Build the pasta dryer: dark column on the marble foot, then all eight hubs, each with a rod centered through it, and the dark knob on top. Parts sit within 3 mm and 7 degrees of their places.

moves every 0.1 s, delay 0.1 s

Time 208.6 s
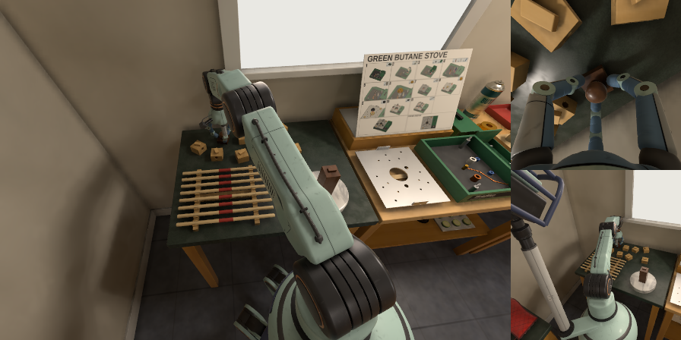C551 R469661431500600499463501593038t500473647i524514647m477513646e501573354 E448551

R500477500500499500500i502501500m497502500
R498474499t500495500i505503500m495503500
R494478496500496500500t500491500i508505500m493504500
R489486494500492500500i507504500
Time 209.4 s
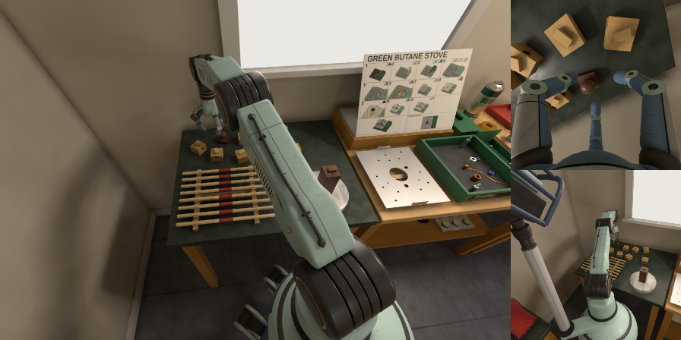C551 R459647425499600500441500581061t500461647i534519647m467519647e497565349 E448551

R474504485500482500500
R475510486500482500500
R477515487500484500500
R480516489500486500500
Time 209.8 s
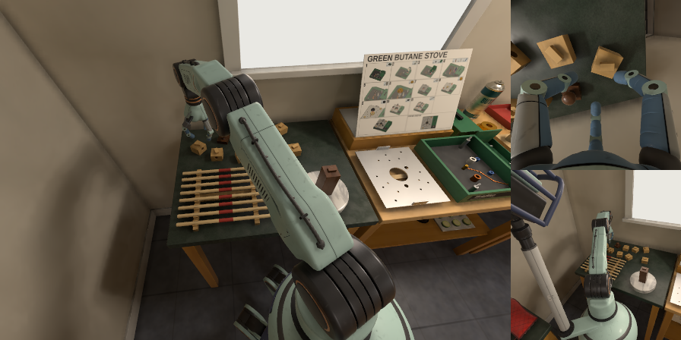C551 R449649419500600500424500565062t500461647i534519647m466519647e493565347 E448551

R486514492500490500500
R492510495500494500500
R497505497
R499502499
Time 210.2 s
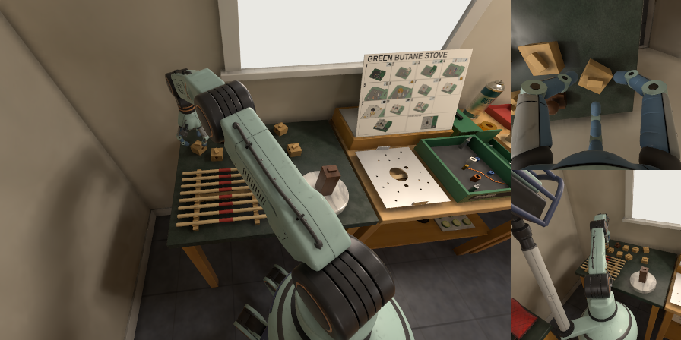C551 R444655416500600499416500554062t500461647i534519647m466519647e489568346 E448551

hold
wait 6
R501504500
R502509500
R502515500500499500500
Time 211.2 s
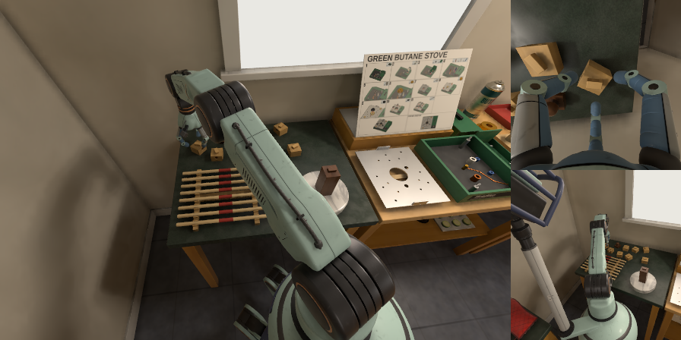C551 R444656416500600499416500554062t500461647i534519647m466519647e489569346 E448551

R501517500t500505500i495497500m505497500
R500515500
R500510500t500505500
R500505500t500503499i495497499m504497499
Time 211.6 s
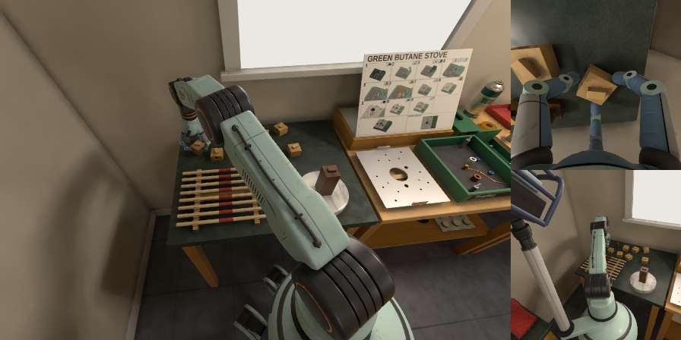C551 R444662416500600499415500553055t500465647i531518647m470518647e488571347 E448551

Rt500506498i492495497m508496497
Rt500501500i499500500m501500500
Rt500503501
Rt500502501
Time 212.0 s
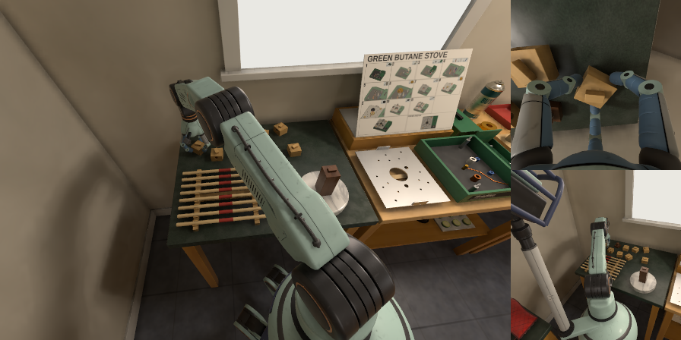C551 R444663416500600499415500553048t500470645i529515646m471515646e488572347 E448551

Rt500504501
Rt500505500
Rt500501499i496499499m503499499
Rt500503498i492496497m508496497
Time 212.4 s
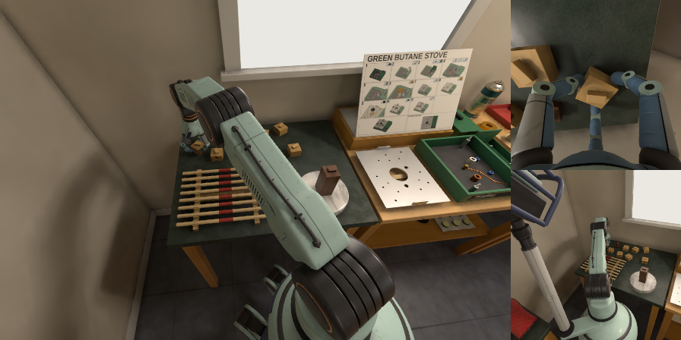C551 R444663416500600499415500553048t500473647i530517647m470517647e488572347 E448551

Rt500504498i489494497m511494497
Rm510495497
hold
Ri490497497m510497497
hold
R501499500
R501493499
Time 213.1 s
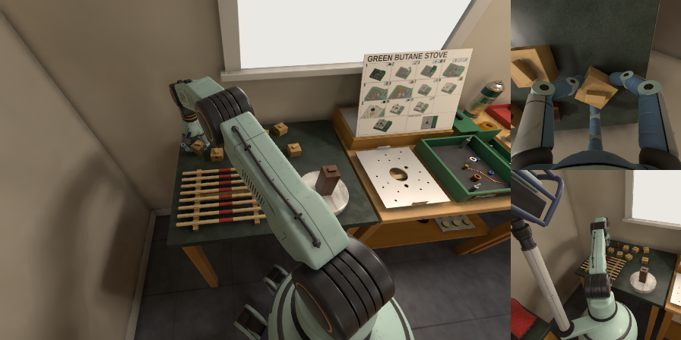C551 R444663416500600499415500553044t500474646i529515646m471515646e488572347 E448551

R503485498
R510475492
R518469485500499500500
R523463480500498500500m510498497
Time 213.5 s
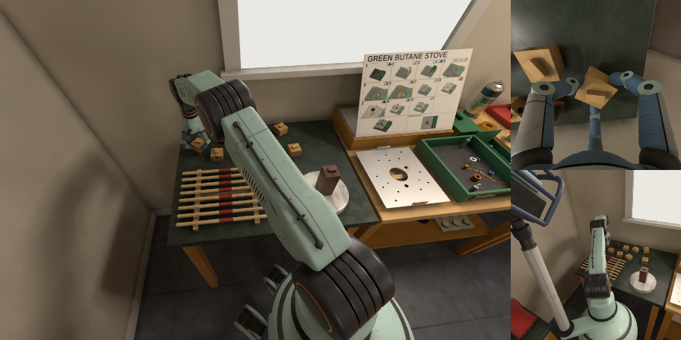C551 R447657414500600500416500553044t500474646i528515646m471515646e490565345 E448551

R526460477499497500500
R527460477499497499500
R528459478499498499500
R527460477499498499500
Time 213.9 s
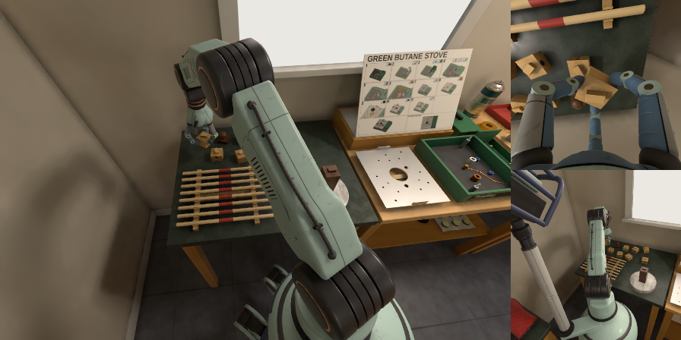C551 R457640405499600500414499550044t500474646i529515646m471515646e497543336 E448551

R527460477499497499500
R530461477499497499500
R533464477500497500500
R537469476500495500500i490498497m510498497
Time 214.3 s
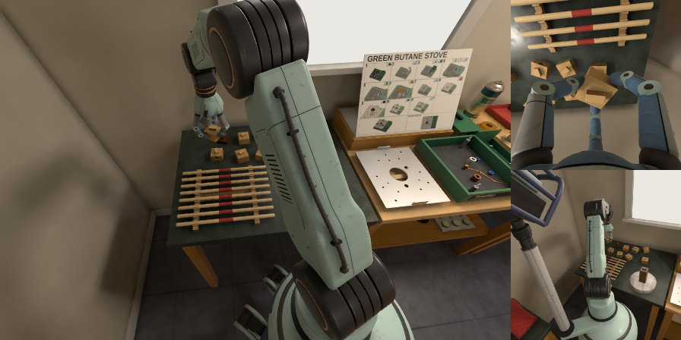C551 R470623395500600500412500547044t500474646i529515646m471515646e506527324 E448551

R542473477499494499500
R545481479499493499500
R548488480499491499500
R550496482499490499500
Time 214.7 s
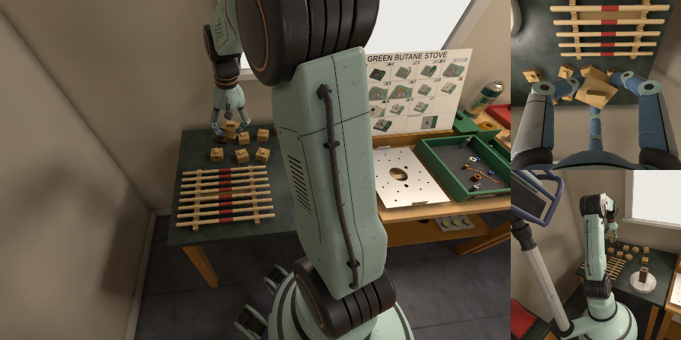C551 R488612385499600500408499539044t500474646i529515646m471515646e516516310 E448551

R551501483499490499500t500502499
R551505484500490499500m510499497
R552508485500490499500
R551509485499490499500t500502500i489498497m510499498
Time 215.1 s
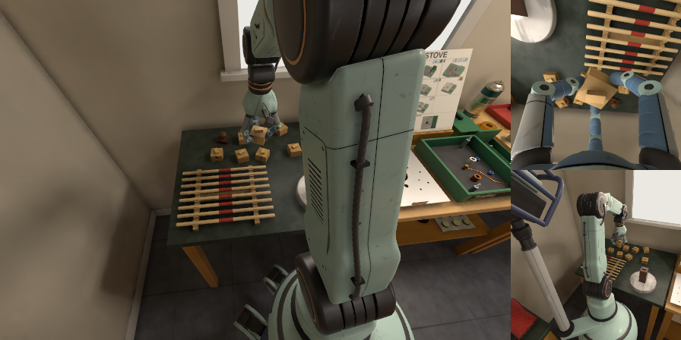C551 R512612376499600500403499523045t500474645i529515646m471516646e524510300 E448551

R551509486500489499500
R552510486500489499500
R552510485500489499500m511498497
R552509485500490499500
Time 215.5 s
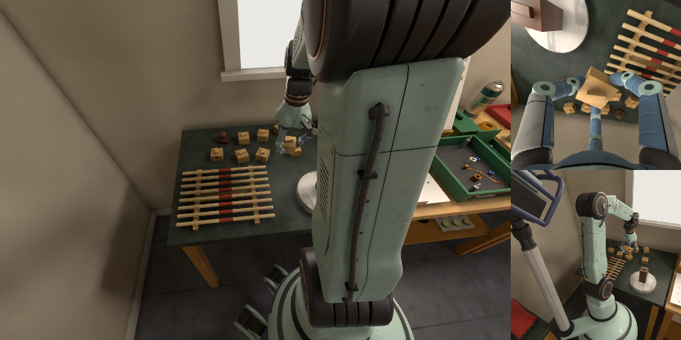C551 R532616371498600499400498509045t500475646i528516646m471516646e527509297 E448551

R551509486500490498500
R546508488500490498500i489498497
R539507489499492499500
R528505492500495499500t500501499
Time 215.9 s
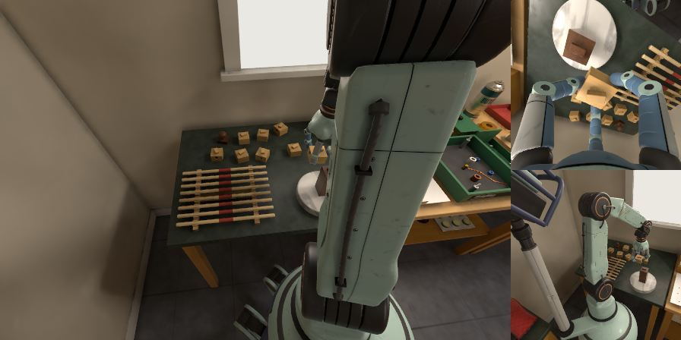C551 R553620365499600500400499494045t500475646i528516646m471516646e530508297 E448551

R519504496500496499500
R509502498
Rt500501500
hold
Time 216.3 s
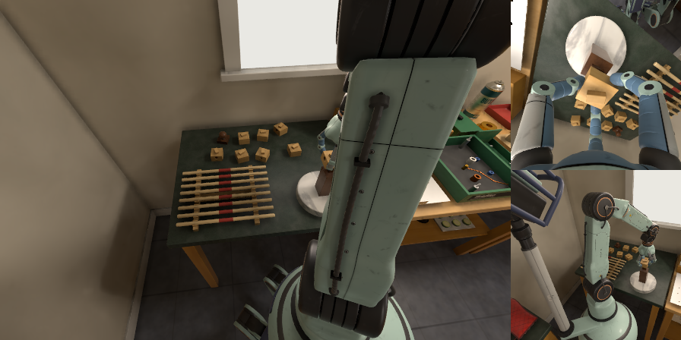C551 R562622362499600499401499488045t500475645i528516646m471516646e532509299 E448551

hold
hold
hold
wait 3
R503503495500500498500
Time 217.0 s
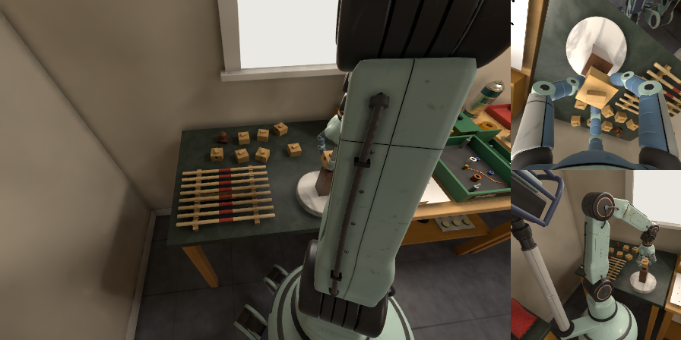C551 R562622362499600499401499488045t500474646i528516646m471516646e532509299 E448551

R505507491500500497500
R504510493500500497500
R502511496
R501511499
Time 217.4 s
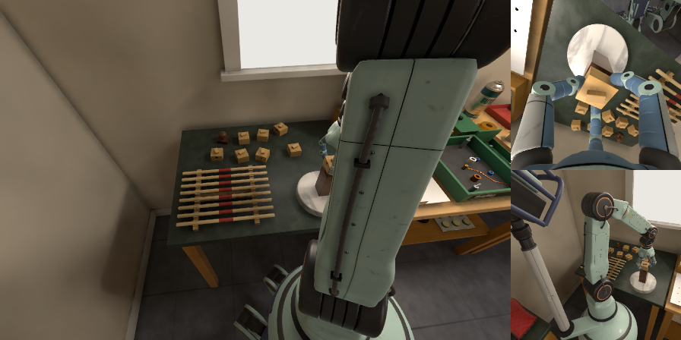C551 R564625360503600499401503488045t500474646i528516646m471516646e532508299 E448551

R500509500
R500506500
hold
hold
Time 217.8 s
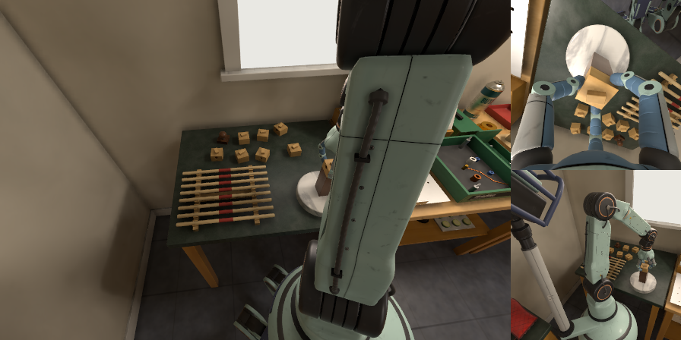C551 R564628360503600499401503488045t500474646i528516646m471516646e533509301 E448551

Rt500501500i494499499m506499499
Rt500500499i500500501m501500500
Rt500498500i502501500m498501500
Rt500495500i503502500m497502500
Rm497502500
hold
Rt500496501i499500500m501500500
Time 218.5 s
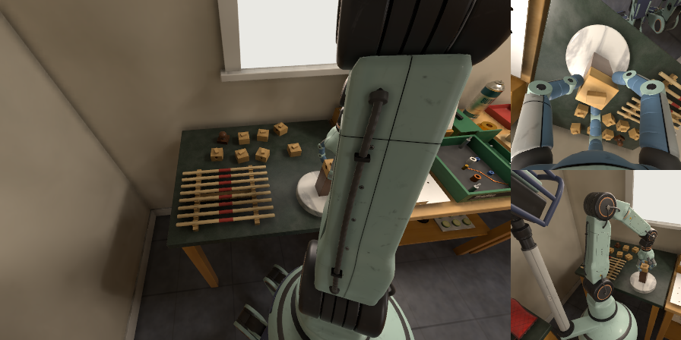C551 R564628359503600499401503488053t500470646i532518647m468518646e533509301 E448551

Rt500496501
Rt500496501
hold
hold
R500492500t500495500i503502500m497502500
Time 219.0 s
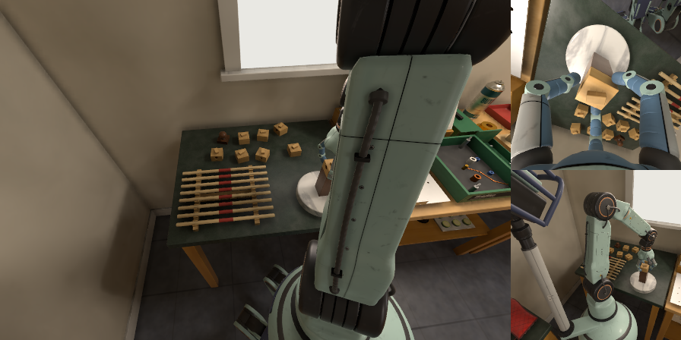C551 R564628359503600499401503488054t500465647i531518647m469518646e533509301 E448551

R500483500
R499474501
R499469503500499500500t500499500
R496475510500498500500
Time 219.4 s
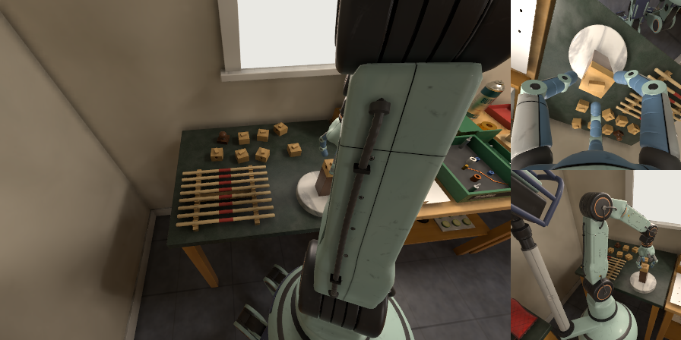C551 R563620360503600500401503488062t500461647i533519647m466519646e532508297 E448551

R493486520499497500500
R489496533499496500500
R485503544500495501500
R483511548500493501500
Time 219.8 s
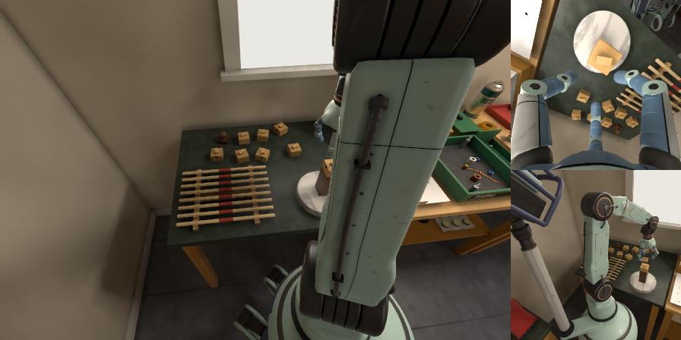C551 R560614371503600499402503483062t500461647i534519647m466520646e531509299 E448551

R482518548501492501500
R482524548501492501500
R483526547501492501500
R484527546501492501500
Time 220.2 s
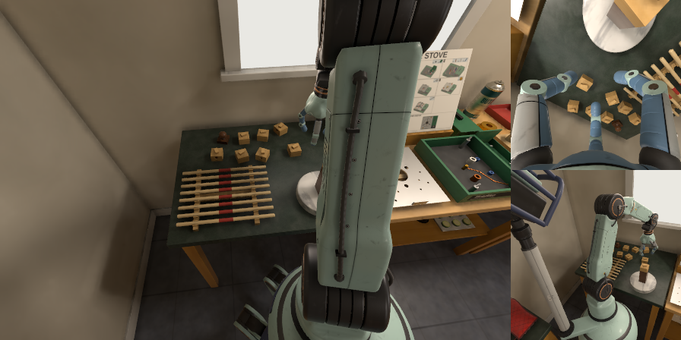C551 R551624394502600499405502470062t500461647i534519647m466520646e533518321 E448551

R484528546501492501500
R484528546501492501500
R484528546501492501500
R484528546501492501500
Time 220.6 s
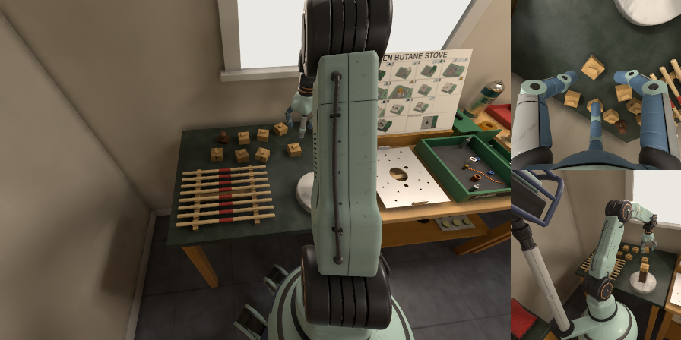C551 R544636414502600498409501459062t500461647i534519647m466520646e533532339 E448551

R483528546501492501500
R484528547501492501500
R484527546502492501500
R486525542502493501500
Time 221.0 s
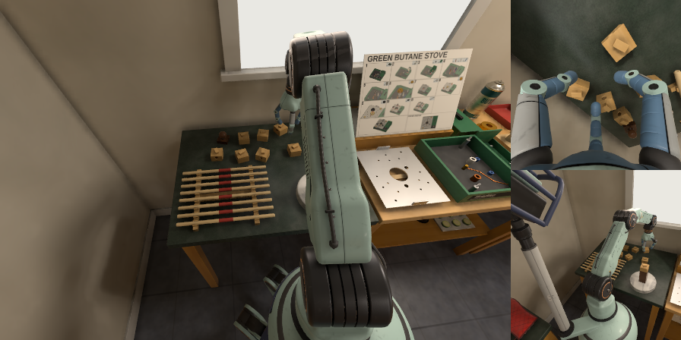C551 R538646431501600498414500449062t500461647i534519647m466520646e533547351 E448551

R487522536501494501500
R491516526501496501500
R495510516501497501500
R498505508
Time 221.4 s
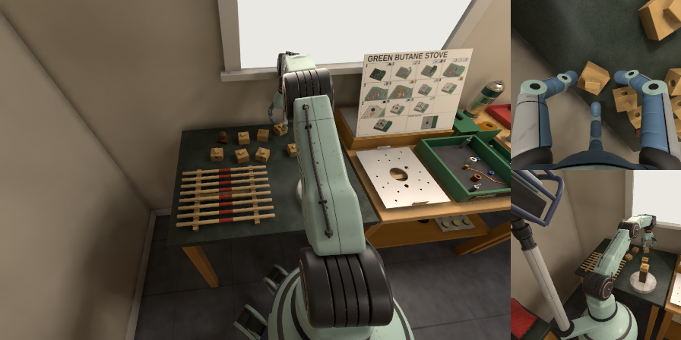C551 R533654444500600499418499443062t500461647i534519647m466520646e532568361 E448551

R500500501500500500500
hold
hold
hold
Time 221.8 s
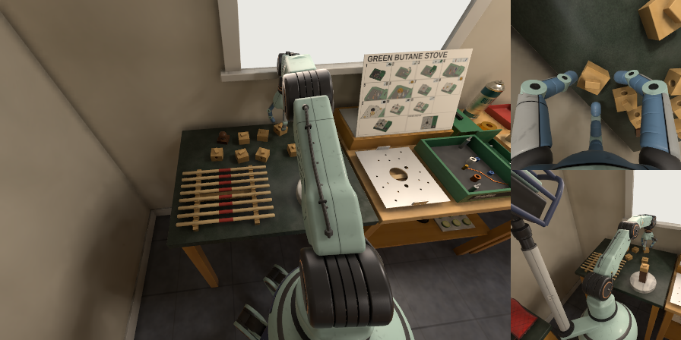C551 R533654444500600499418499443062t500461647i534519647m466520646e532568361 E448551

hold
R500500500501500500500
R500500500504500500500
R499500500506499501500
R499500500507499501500
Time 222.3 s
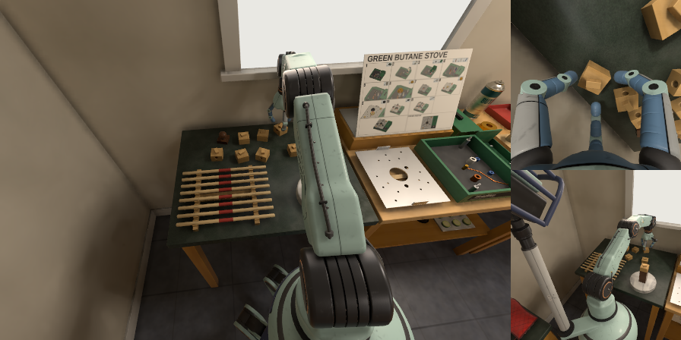C551 R533654444500600502418501443062t500461647i534520647m466520646e532566360 E448551

R500500500506499501500
R500499499504500501500
R500499500503500500500
R500500500
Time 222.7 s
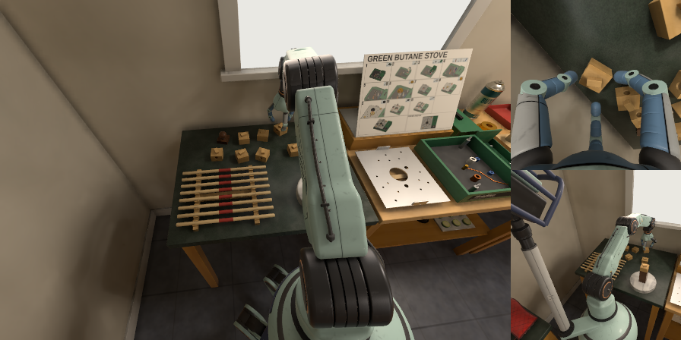C551 R532654445498599510418504442062t500461647i534520647m466520646e532560358 E448551

hold
hold
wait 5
R500506501
R500511501499501501500
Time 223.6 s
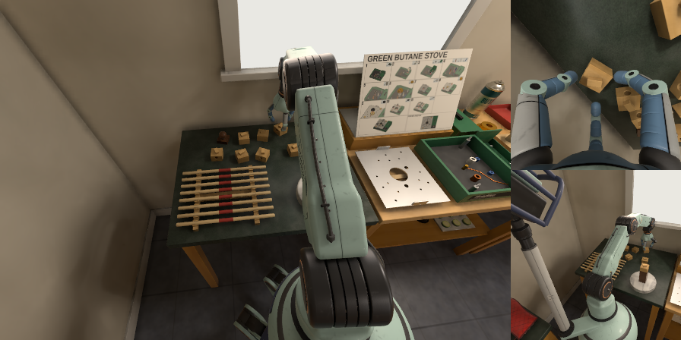C551 R532654445499599511419505442062t500461647i534520647m466520646e531559357 E448551

R500516501
R500518502t500505500i495497500m504498500
R500516502
R500512501t500505500m504498500
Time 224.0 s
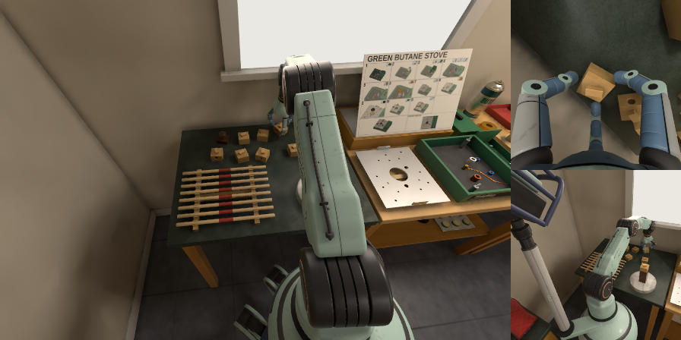C551 R532661445498599510418504443058t500463647i532518647m468519646e532563359 E448551

Ri497498499
R500502500t500505499i493496498m506496499
hold
Rt500504499i493497498m507496498
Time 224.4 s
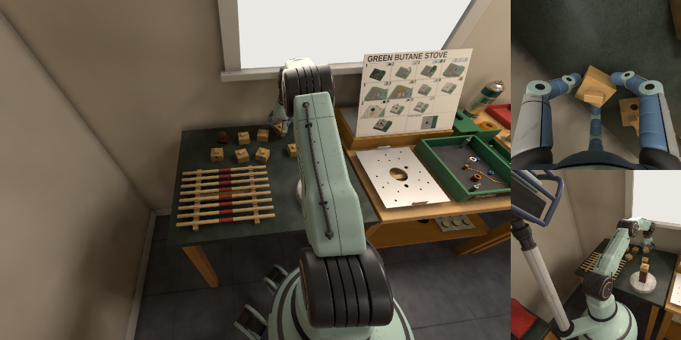C551 R532663446498599510418504443049t500469646i529515646m470516646e532565360 E448551

Rt500503499i493497498m508497498
hold
hold
Ri492498498
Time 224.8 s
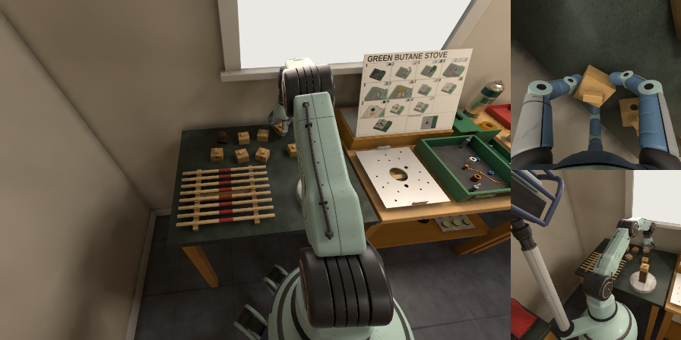C551 R533663446498599510418504443047t500471646i529514646m470515646e532565360 E448551

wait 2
R500493498
R501485494
R505479484
R509475474
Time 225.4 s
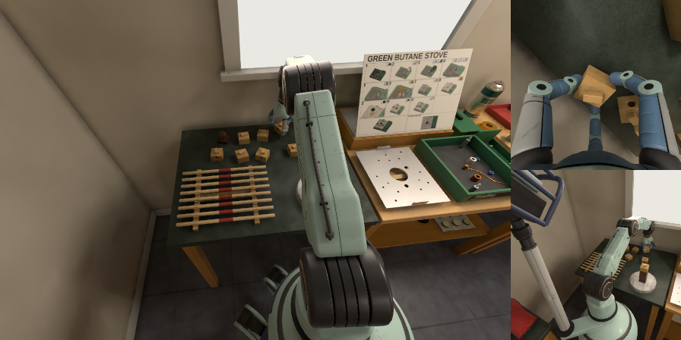C551 R533660444498599510418504443047t500471645i529514646m470515646e532562359 E448551

R512473465
R514471459500501499500
R515470457
R515469456
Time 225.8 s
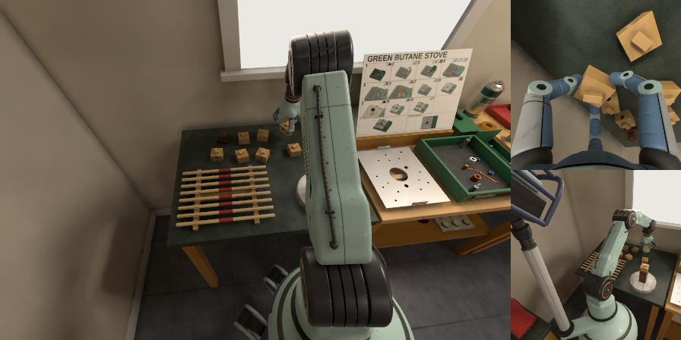C551 R537649430498599511418505443047t500471645i529514646m470515646e532543348 E448551

R515470457m508498498
R514470457
R515470456
R515471457
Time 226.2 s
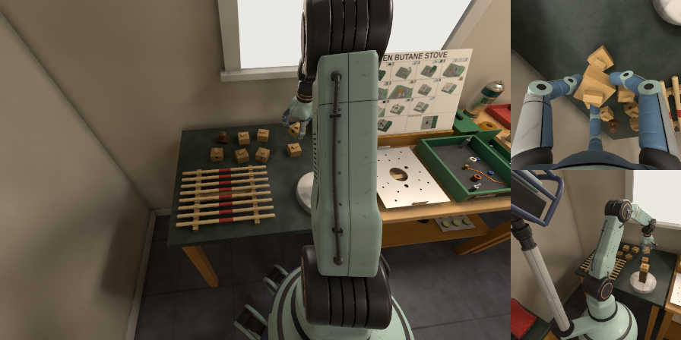C551 R544636411498599512418505444047t500471645i529514646m470515646e533526332 E448551

R514470457
R514470457
R515470457m508499498
R515471457499501500500
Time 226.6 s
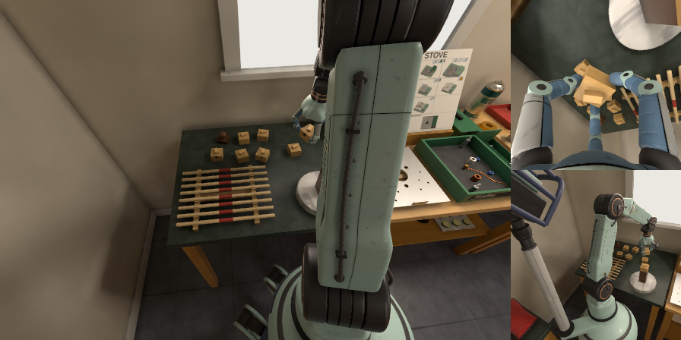C551 R550623392498599512418505444047t500471645i529514646m470515646e533514313 E448551

R515473457t500501500i492499498
R514478457499502500500
R513490461499504500500
R512501466498505500500
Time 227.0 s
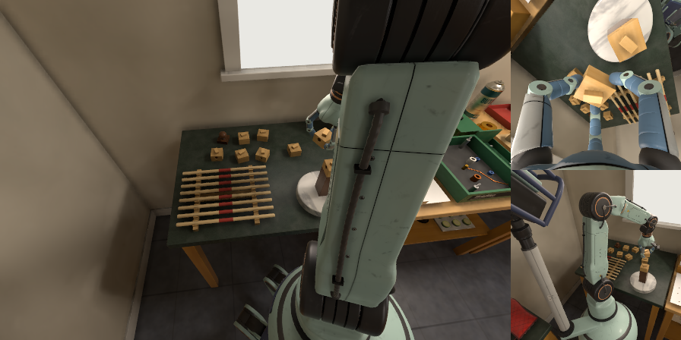C551 R557612373498599512416505445047t500471646i529514646m471516646e530508295 E448551

R510507475498505499500t500501499
R506507485499503499500
R502504494
R501501498499501500500
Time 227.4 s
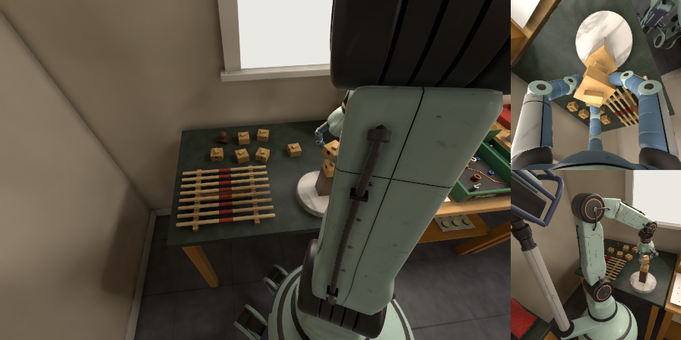C551 R561613362499599511413505451047t500471645i528515646m471516646e529506288 E448551

R500500500
hold
hold
hold
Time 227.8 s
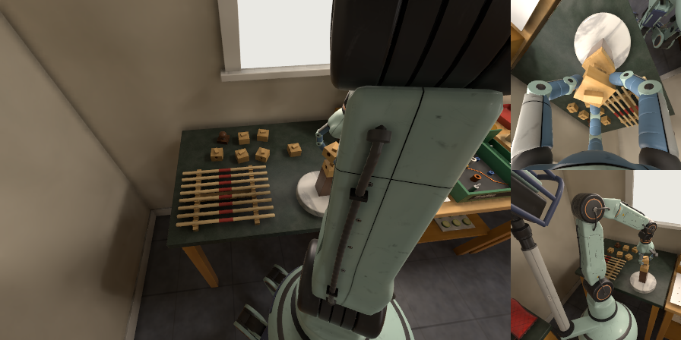C551 R561614361499599510413504451047t500471645i528515646m471516646e529506288 E448551

Ri491499498
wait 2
R504504496499500501500
R507508493498500502500
R506511494
R503512497499501501500
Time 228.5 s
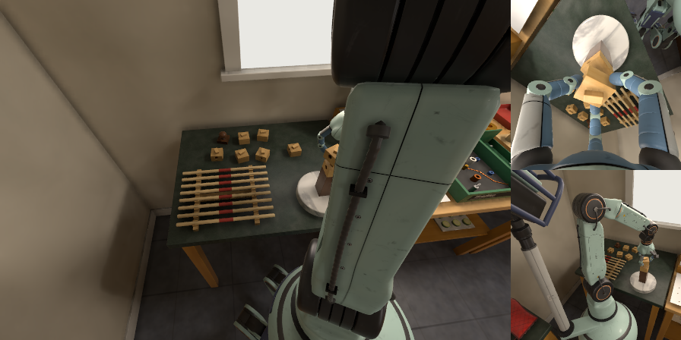C551 R562615360497600509413502451047t500471645i528515646m470516646e529507290 E448551

R501511498
R500510499500500500500
R500506500m508498498
hold
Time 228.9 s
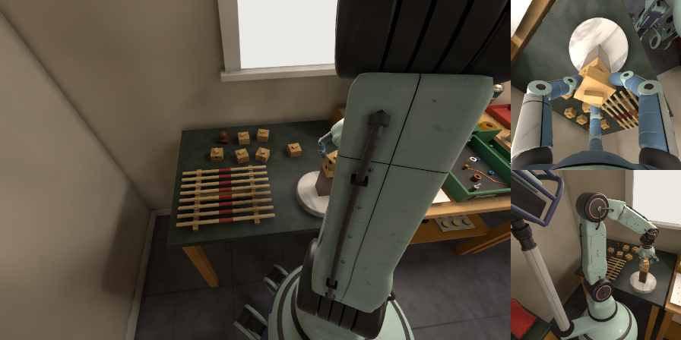C551 R563620359497600508412501452047t500471645i528515646m471515646e531507292 E448551

hold
Ri496499499m504499499
Ri500500501m501500500
Rt500498500i502501500m498501500
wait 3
Rm501500500
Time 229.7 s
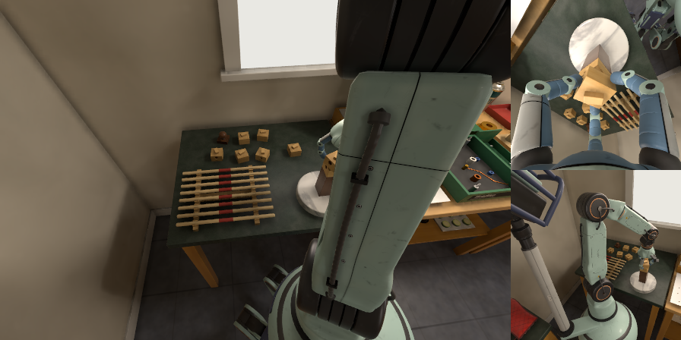C551 R563621359497600508412501452051t500469645i530516646m469516646e531507293 E448551

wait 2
R500492500t500496500i503502500m498502500
R500484500
R500474500t500496500
R500470501500501500500t500497501i501502500
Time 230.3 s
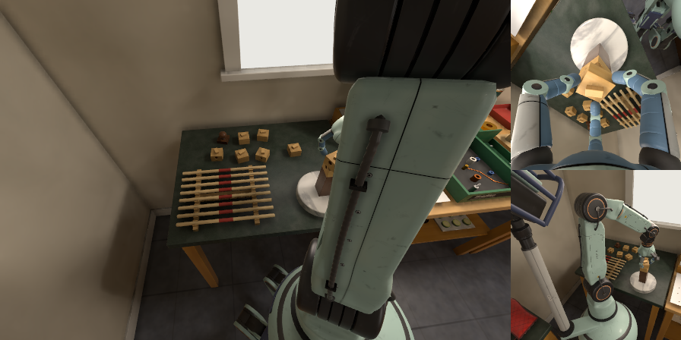C551 R563616359497600508412501452056t500466645i533517646m467518646e530507291 E448551

R499475503500503500500t500497501m499501500
R497485506499506500500t500497501
R496493512499510500500t500498501
R495498516499514500500i501501500m500501500
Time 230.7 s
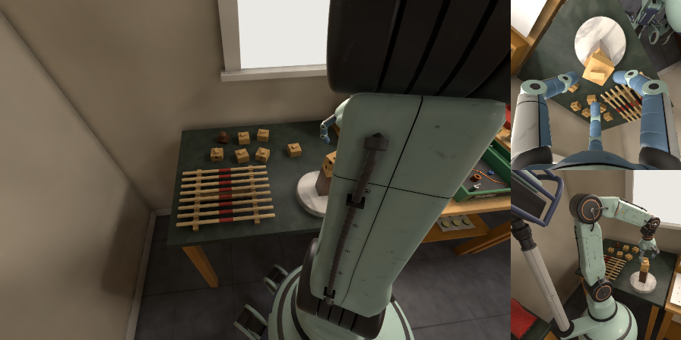C551 R562607361498600508409501458060t500462646i533519646m466519646e528506286 E448551

R494501517499517500500
R494501518499518500500
R494501519500518501500
R494502519500518501500
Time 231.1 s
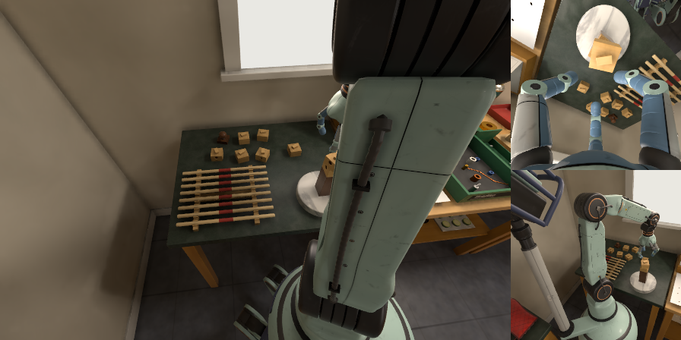C551 R560607369500600506401501486061t500461647i534519646m467519646e530507293 E448551

R493505519499518500500
R493507519499518500500
R493511519500518500500
R494513518500518501500
